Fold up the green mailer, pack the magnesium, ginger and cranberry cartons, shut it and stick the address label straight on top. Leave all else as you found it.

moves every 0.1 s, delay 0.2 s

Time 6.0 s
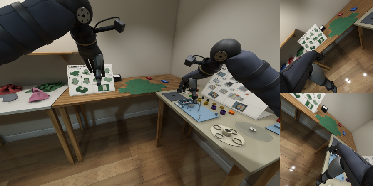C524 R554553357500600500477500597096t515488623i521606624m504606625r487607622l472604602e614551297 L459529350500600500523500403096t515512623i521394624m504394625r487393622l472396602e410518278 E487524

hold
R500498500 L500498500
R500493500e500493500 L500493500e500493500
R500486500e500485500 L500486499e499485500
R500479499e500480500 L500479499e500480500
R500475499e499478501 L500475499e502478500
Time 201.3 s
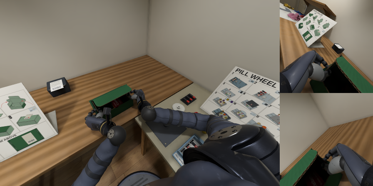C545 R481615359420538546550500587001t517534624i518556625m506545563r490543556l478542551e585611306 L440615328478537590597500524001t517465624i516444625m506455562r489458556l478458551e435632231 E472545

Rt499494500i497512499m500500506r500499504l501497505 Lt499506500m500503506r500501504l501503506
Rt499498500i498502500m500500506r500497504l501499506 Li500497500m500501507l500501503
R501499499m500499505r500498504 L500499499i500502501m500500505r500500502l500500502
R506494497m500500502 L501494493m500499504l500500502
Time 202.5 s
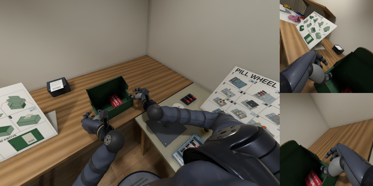C545 R487610357419538544548500588017t515525624i515569625m507544574r490540566l478539560e592606306 L441610322480538590598500522016t515475624i515431625m506457574r490460566l479460560e433633230 E472545

R510494515501492490500t500486500i500514500e518469513 L489495493494508507500
R516489525501485482500t500481500i500519500e527450516 L480492489488515513500t500496500i500505500
R513484526501483479500e523448516 L476491489486519515500t500496500i500505500
R506480522502483479500 L477492491486519515500i500505500
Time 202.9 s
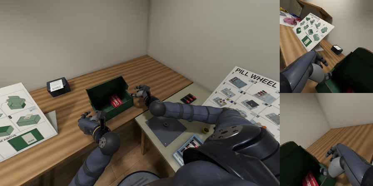C545 R489609359419543541543497590026t515519624i515576625m507544574r490540566l478539560e595600309 L439609321483540590598505517012t515472624i515434626m506457574r490460566l479461560e429632228 E472545

R499477519502482479500 L480492494486518515500t500497500i501506500
R495474518501482479500 L484493499486518515500t500496500i501506500e457478494
R492470517501482478500 L489493504485518515500i501506500e461475501
R490468515501482478500 L492493508485518516500t500496500i501506500e466474506
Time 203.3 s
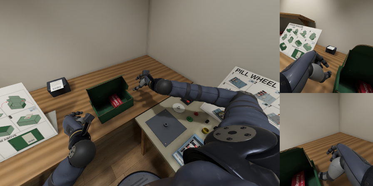C545 R492601370430569520511484598047t515505624i515589625m507544574r490540566l478539560e601581316 L429606316497559581594530481004t515468624i516441626m506457574r490460566l479461560e409627221 E472545

R490468512502482479500 L492493511485518515500t500496500i501505499
R489469509502482479500 L491494512484517515500t500496500i500504499
R487469504502482478500 L491494514483517515500t500496500
R484469500502482478500 L490495515483517515500t500496500
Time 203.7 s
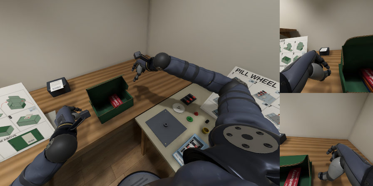C545 R489587376453588506480483596047t515504624i515589625m507544574r490540566l478539560e593573325 L425604320501576565576542449000t515463624i517449625m506457574r490460566l479461560e394615223 E472545

R480470497502482478500 L489495517485517515500t500495500i500501500
R475473493501483480500 L488496517486518515500t500497499i501503499l500500499
R463481486501487484500 L488496518487520514500t501490496i502512496m500500498r500500498l500499498
R453489480501490488500 L487497519489522512500t500495498i501506498m500500497r500500497l501500497
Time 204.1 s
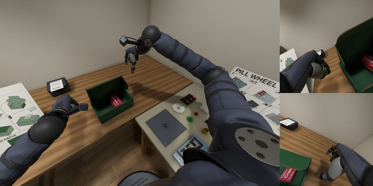C545 R482575375483599499450492586047t515504624i515589625m507544574r490540566l478539560e576565336 L421602326496589545549541423000t515460625i516447626m506457574r490460566l479461560e385603229 E472545

R449495475501494492500e449486509 L488501521491525509500m500500497r500500497l501500497
R451498473501497496500e454489505 L489504523493527507500m500500497r500500497e493489500
R457501473e461494501 L492507527495528505500t501496499m500500497r500499498l500499498e493480506
R465504476500499500500 L496510530495528503500i501504499
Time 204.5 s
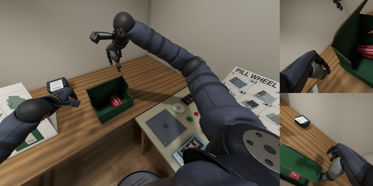C545 R463570366499600499439500579047t515504624i515589625m507544574r490540566l478539560e554558342 L415602334493595531512532406000t515460624i517449625m506457571r490460563l479461557e379592233 E472545

R475509481 L499511530496527502500r500499499
R483511487500500500500 L505513528498528501500t500496498m500500499
R491508493 L509512524501528500500
L512510520504528499500
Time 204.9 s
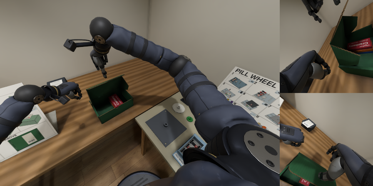C545 R450572357500600500438500578047t515504624i515589625m507544574r490540566l478539560e539557342 L413606345500597526476525406000t515460624i517449626m506457569r490459561l479460555e378584238 E472545

L516510519508527498500
L520513520509525497500
L529519524508518497500
L536523525505510498500
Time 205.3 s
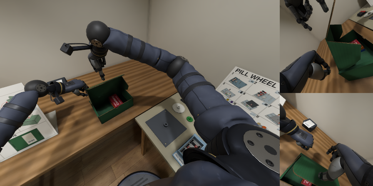C545 R447574355500600500438500578047t515504624i515589625m507544574r490540566l478539560e537558342 L420611356514594530438532429000t515461624i517450625m506457568r490459561l479460555e383586248 E472545

L533522514502504500500
L524517503t500496499
L512509499501500500500
Li500503499
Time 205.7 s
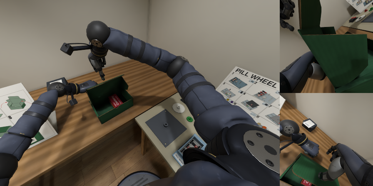C545 R447574355500600499438501578047t515504624i515589625m507544574r490540566l478539560e537558341 L433620364521592533429537440000t515461624i517450625m506457568r490459561l479460555e395591258 E472545

hold
hold
R512516485
R522531471 L500500499
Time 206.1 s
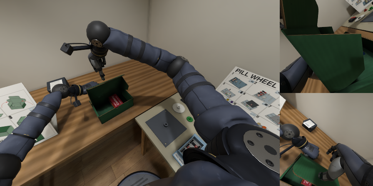C545 R447574355500600500438501578047t515504624i515589625m507544574r490540566l478539560e537558341 L435622364521592533429538440000t515461624i517450625m506457568r490459561l479460555e396593258 E472545

R522535472
R515533481 Li501502499
R507532492t500499500
R500529500e506512498
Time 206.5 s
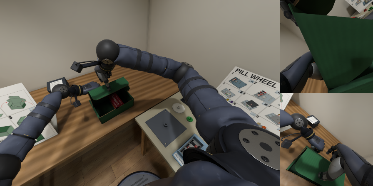C545 R455586345500600500438500578046t515505624i515589625m507544574r490540566l478539560e544564342 L435622364521592533429538440000t515461624i517450625m506457568r490459561l479460555e396593258 E472545

R497527505e502510498 Lt500496499i500499500m500500501
R495525506i500497501e501511498 Li500499500r500500501l500500501
R494521507502500501500 Lt501492497i501504498m500500502
R494520508503500502500t500505501i500499500 Lt502489496i501506497m500500499r500500499l500500499
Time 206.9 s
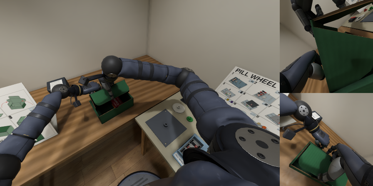C545 R455598345500600499438501578051t515500624i515590625m507543573r490540566l478539560e547570341 L435622364521592533429538440000t514462624i518451625m506457569r490459561l479460555e396593258 E472545

R495518507504500503500t500507501 Lt502487496i501508497m500499498
R498516504504501504500t500509501 Lt502483495i501512495m500500497r500499497l500499498
R501514500506501505500t500509501m499500501 Lm500500497l500499498
R502513498508500506500t500509501 Lt502488497i501506498m500500498
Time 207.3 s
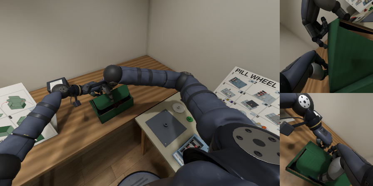C545 R453605347498600503438497578052t515499624i515589625m507544574r490540566l478539560e548575340 L435622364521592533429538440000t514461624i518452625m506456568r490459560l478460555e396593258 E472545

R504512496509500507500t501509501 Lt502493498i500502499m500500501r500500501l501500500
R505512495510500508500t501509500 Lt502495499i499500500m500500504r500501503l501501503
R506509494508500506500 Lt502496499i499499500m500500505r500501504l501502504
R506507493504500503500 Lm500500505r500501504l500501504
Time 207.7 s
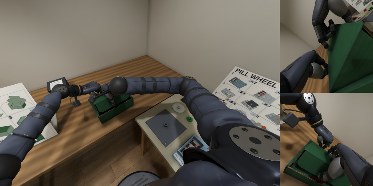C545 R454610346490599513439483577049t515503625i515589625m506544574r490540566l478539560e553580338 L435621364521592533429538440000t513460625i518451625m506456566r490458559l478459553e396593258 E472545

R503504496497500497500m501498500 Lt502493498i500503499
R500503500490500492500e491490505 L500500500t501496499i500501500r500500502
R498504502487500491500 Lm500500501l500500501
R498508502487500491500i500496501m500500499 Lt502490498i501506498
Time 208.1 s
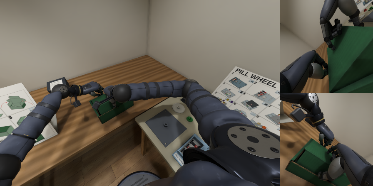C545 R456613344486597518439478576048t516505624i515592625m506544575r490540566l478539560e556583337 L435622364521592533429538440000t514461625i517450625m506456572r490459564l479461558e396593258 E472545

R499510503489500491500t500504500i501496501 Lt503487496i502511496m500500497r500500497l500500498
R499511503490500492500 Lt502488496i501510496l501500497
R498509503493500494500t499504500i501496500 Lt502490497i501508497m500500497
R499507502 Li502509497m500500497r500500497l501499498
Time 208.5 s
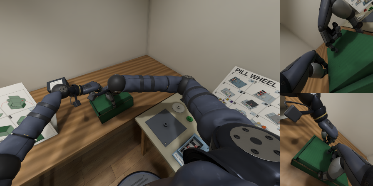C545 R456613344498600502438498578046t516505624i514591625m506543574r490540566l478539560e551579339 L435621364521592533429538440000t513459625i517449626m506456572r490459564l478461558e396593259 E472545

Rt500498500 Lt503488496i502512496m500500497l500500498
Rt500496500 Lt503487495i502513495m500500497r499500497l500500498
R500502500t500496500i500499501 Lm500500497r499499498l500500498
Lt503485495i502514495m500499498l500499498
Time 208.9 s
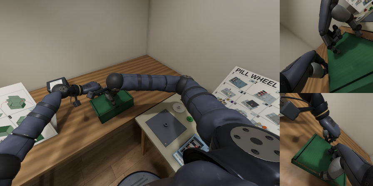C545 R456615344503600496438505578043t515508624i515589625m506543574r490540566l478539560e550579338 L435621364521592533429538440000t513458625i517449626m506456567r491459560l479460554e396593258 E472545

Lt504482493i503518492m500499498r500499499
R500502500t500499500 Lr500499499l500499499
Lt503493498i501505498r500499499
Ri501500500 Lt503495498i501504499r500499499
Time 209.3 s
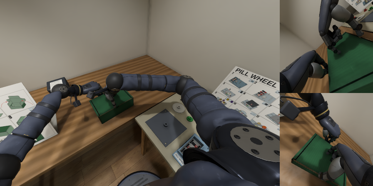C545 R456615344503600496438505578046t515505624i515588626m506543574r490540566l478539560e549579339 L435621364521592533429538440000t512458624i517450625m506455564r490458558l478459552e396593258 E472545

Lt503496498i501503499m500500502r500500501l501500501
Rt500502500
R501486502501501500500t500510500i500492500 L494486504t502498499i501502499m500501503r500500502
R503466504503502501500t500512500i500489500 L485467509t502504499i500496500m500501505r500501505l500500503
R509464511510506504500t500511500i499490500 L481459499499498500500t501509500i499490500m500500506l500500504
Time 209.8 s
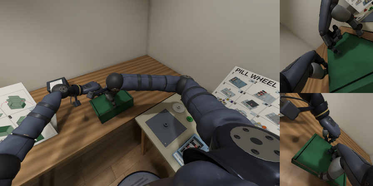C545 R456615344503600496438505578046t515505624i515588626m506543574r490540566l478539560e549579339 L435621364521592533429538440000t513459624i518448626m506455565r490458558l479459553e396593258 E472545

R517481519517510508500t500510500i500488500 L481462481498496501500t501509500i498490500m500500506r500500504l501502505e475481485
R521494523521513510500t500509500i500487500 L482470466496494502500m500500504r500500502l501502503
R521498524522513511500t500509500i500493500 L485478458495492502500t500502500i499498500r500500502l500501503
R521500524523513510500t501500500i500496499e520509494 L487486453494491502500
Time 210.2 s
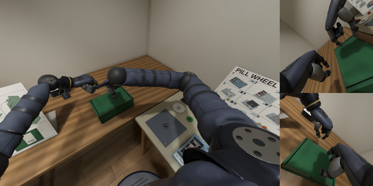C545 R460604349497599510445489583026t515518624i515575626m506543574r490540566l478539560e553575339 L428607362519593532431536437003t514466624i517440625m506456572r490459563l479460557e390585257 E472545

R521501524523514510500t501506499i501490498m500500499r500500499l500500499e517509494 L488488452494491502500r500501501l500500501
R521501524523514510500t500503500i500498500m500501500r500500501l501500500 L490491450494491502500r500501501
R520502524522513510500t500507499i500494499m500500499r500500499l501500499 L494494449495491501500
R514502517516509507500t499500500i499503500m500501500r500500501l501500500 L499496449495491501500t500499500
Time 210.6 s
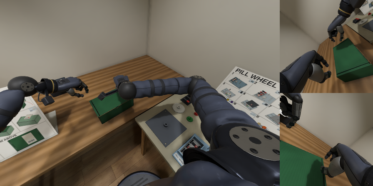C545 R469604362487589544467454582014t515525624i515565625m506543574r490540566l478539559e563579337 L422599342512595527439529426006t514468624i516438625m506456574r490459565l479461560e377581240 E472545

R506500507507504503500t500499500m500500501 L502497449495491502500
Rl500500501 L505498449495492502500
Ri500502501 L509499450495492501500
R499500500 L508500465
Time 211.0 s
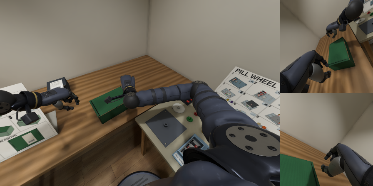C545 R475604370486575565484434573010t515528624i515564625m506544574r490540566l479539559e566584334 L420597320506597522450522416005t514468624i516438625m506456574r490460566l479461560e370578222 E472545

L503500486498498500500
hold
Lt500500501
hold
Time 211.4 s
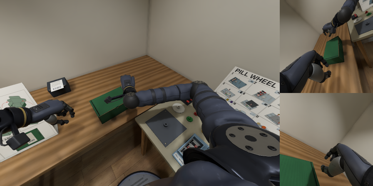C545 R474604370486575565484434573012t515528624i515566626m506544575r490540566l479539560e566584335 L423597305503598519456518412005t514467624i516438625m506456574r490460566l479461560e367575212 E472545

hold
R501499500 L501499500
R500495500e500493501 L500495500e499492500
R500487500e500486501 L500487500e499485499
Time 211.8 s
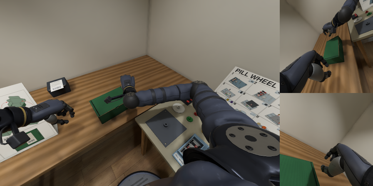C545 R474604370486575565484434573012t515528624i515566626m506544575r490540566l479539560e566584335 L423597305503598518456517412005t514467625i516438625m506456574r490460566l479461560e367575212 E472545

R500480499e500481500 L500480500e500480500
R501475499e500478500 L501475500e500478501
R500475500e500477501 L500474500e500477501
R500477501e500478501 L500476500e500478500
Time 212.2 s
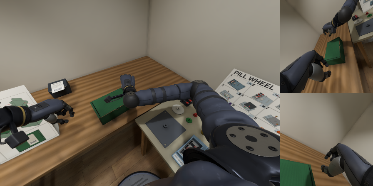C545 R475603370486575565484434573012t515528624i515566626m506544575r490540566l479539560e566582335 L423596305503598518456517412005t514467625i516438625m506456574r490460566l479461560e367573212 E472545

R500479500e500479500 L500480500e500479499
R500479500e500479500 L500480500e500479499
R500478499e500479500 L500479500e500479500
R500479500e500479500 L500478500e500479500
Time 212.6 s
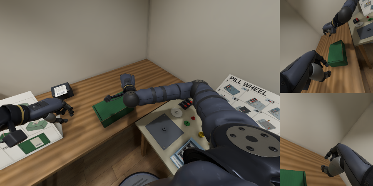C545 R475602370486575565484434573012t515528624i515566626m506544575r490540566l479539560e566581335 L423595305503598518456517412005t514467625i516438625m506456574r490460566l479461560e367573212 E472545

R500480500e500479500 L500479500e500479499
R500484500e500480499 L500484500e500481498
R500490500e500486499 L500491500e500486498
hold
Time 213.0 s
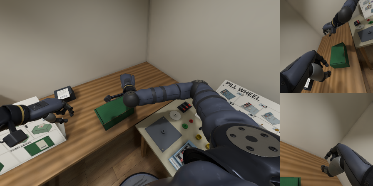C545 R475602370486575565484434573012t515528624i515566626m506544575r490540566l479539560e566582335 L423595305503598518456517412005t514467625i516438625m506456574r490460566l479461560e367574212 E472545

hold
hold
hold
hold
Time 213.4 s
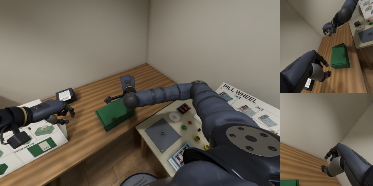C545 R474604370486575565484434573012t515528624i515566626m506544575r490540566l479539560e566583335 L423597305503598518456517412005t514467625i516438625m506456574r490460566l479461560e367574212 E472545

B501500503
B504500513
B508500527
R497500500 L498500500 B513500541
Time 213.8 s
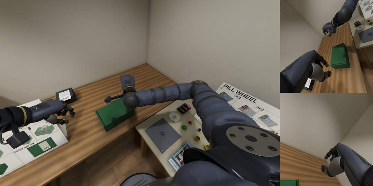C545 R474604370486575565484434573012t515528624i515566626m506544575r490540566l479539560e565583335 L423597305503598518456517412005t514467625i516438625m506456574r490460566l479461560e367574211 E472545

B517501551
B520501559
R499500500 L499500499 B521501563
B521501565
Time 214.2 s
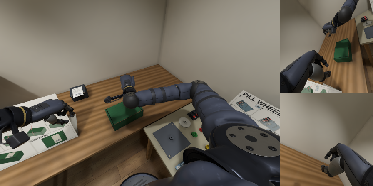C545 R474603370485575565484434573012t515528624i515566626m506544575r490540566l479539560e561583337 L423596305503598518456517412005t514467625i516438625m506456574r490460566l479461560e366574209 E472545

L500500499 B520501565
B519501561
B516501553
B512501542
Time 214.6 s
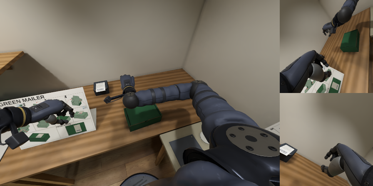C545 R474603370486575565484434573012t515528624i515566626m506544575r490540566l479539560e565583335 L423597305503598518456517412005t514467625i516438625m506456574r490460566l479461560e367574211 E472545

L502499500 B508500529
R503499499 B504500515
L503499500
R503500500
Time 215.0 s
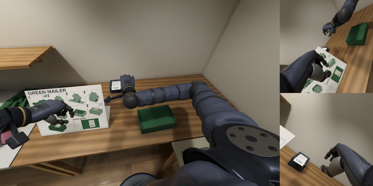C545 R474604370486575565484434573012t515528624i515566626m506544575r490540566l479539560e566583335 L423597305504598517456517412005t514467625i516438625m506456574r490460566l479461560e368574211 E472545

hold
hold
hold
hold
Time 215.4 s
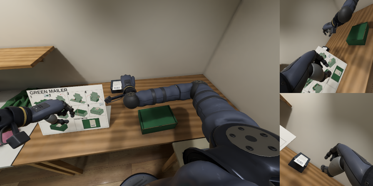C545 R475604370486575565484434573012t515528624i515566626m506544575r490540566l479539560e566583335 L423597305503598518456517412005t514467625i516438625m506456574r490460566l479461560e367574212 E472545

hold
hold
R504511519501502500500
R506523538502504500500
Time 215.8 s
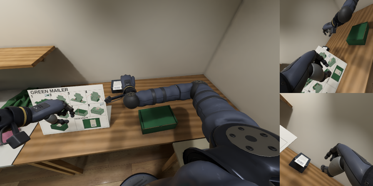C545 R475604370486575565484434573012t515528624i515566626m506544575r490540566l479539560e566583335 L423597305503598518456517412005t514467625i516438625m506456574r490460566l479461560e367574212 E472545

R505530544504505501500
R501533542505504501500e491510498
R498536538505503501500e486511499
R495538534506502501500e481516497
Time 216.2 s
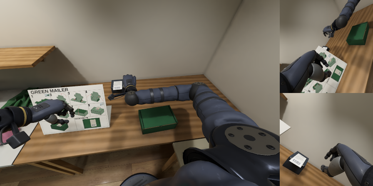C545 R476612383489573568488431572012t515528624i515566626m506544575r490540566l479539560e566586334 L423597305503598518456517412005t514467625i516438625m506456574r490460566l479461560e367574212 E472545

R488542529508501501500e474520495
R483543523509500501500e467522493
R484538515507499501500e469520492
R487532509504499501500e474516492
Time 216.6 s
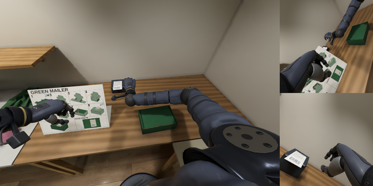C545 R474628398490566574491425566012t515528624i515566626m506544575r490540566l479539560e557592332 L423596305503598518456517412005t514467625i516438625m506456574r490460566l479461560e367574212 E472545

R490529505502500501500e476513493
R491526502
R494515501
hold
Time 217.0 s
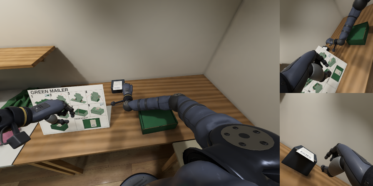C545 R468642403489561579491421560012t515528624i515566626m506544575r490540566l479539560e545600329 L423597305503598518456517412005t514467625i516438625m506456574r490460566l479461560e367575212 E472545

R501500500
hold
hold
hold
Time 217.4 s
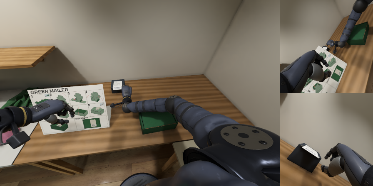C545 R466647404489560579492420560012t515528624i515566626m506544575r490540566l479539560e542601328 L423597305503598518456517412005t514467625i516438625m506456574r490460566l479461560e367574212 E472545

R491500503501500500500
R483501505502500500500
R479501505502500500500
R480501504502500500500
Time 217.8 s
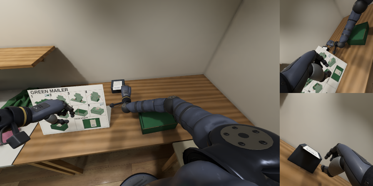C545 R464647405489560579492420559012t515528624i515566626m506544575r490540566l479539560e540602327 L423597305503598518456517412005t514467625i516438625m506456574r490460566l479461560e367574212 E472545

R480500503
R481500503501500500500
R484500503
R488500502
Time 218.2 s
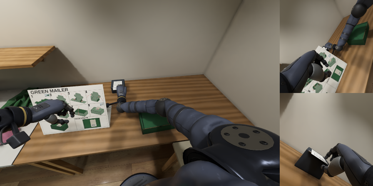C545 R455648406489558581492418557012t515528624i515566626m506544575r490540566l479539560e529603325 L423597305503598518456517412005t514467625i516438625m506456574r490460566l479461560e367574212 E472545

R493500501
hold
hold
hold
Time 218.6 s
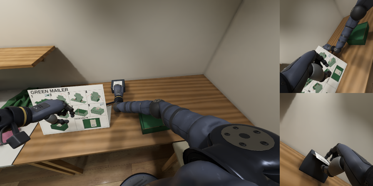C545 R451648407489557581492418557012t515528624i515566626m506544575r490540566l479539560e522603322 L423597305503598518456517412005t514467625i516438625m506456574r490460566l479461560e367574212 E472545

Rt500504501i500495500
Ri500494500
Rt500505500i501493500
Rt500506500i501493500
